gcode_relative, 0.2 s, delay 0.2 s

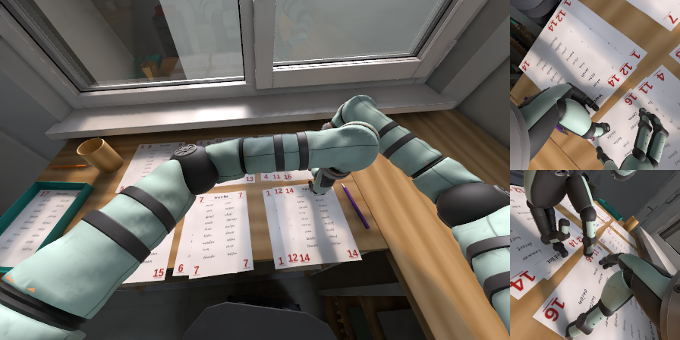R 586 -106 7, -16 3 -99, -16 99 6, 81, tips 13 -22 96, 17 100 97, 3 101 98. L 527 -110 40, 73 12 -67, 66 11 74, 16, tips 13 -19 105, 13 -60 105, 5 -37 62. Base. Head 6 36. Camera 236 8 451, 59 9 -80, 10 -99 -3

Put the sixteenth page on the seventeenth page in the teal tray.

T1 G91 G1 X0.2 Y-0.5 Z-2.4 A-1.4 B-0.1 C0.5 S80.6
T1 M100 (thumb) 0.1 1.1 1.0
T2 G91 G1 X0.0 Y0.0 Z0.0 A0.0 B0.0 C0.0 S16.4
